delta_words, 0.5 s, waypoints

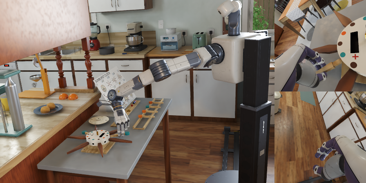R 513 577 2374, 0 100 0, -61 0 79, 17, tips 15 31 124, 24 63 126, 6 64 125, -10 40 66, -21 39 60. L -151 735 1555, 1 100 0, -27 0 96, 6, tips 16 -35 124, 24 -56 125, 7 -56 125, -10 -43 56, -22 -42 51. Base. Camera 1593, -2 30 95, 100 8 0

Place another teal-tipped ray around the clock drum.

R right 0 open 1t500500500m500500500r500500500l500500500 L left 12 near 2 tipaway 0 close 6t503484494i498509497m499507496r500501500l500500500 B500500500
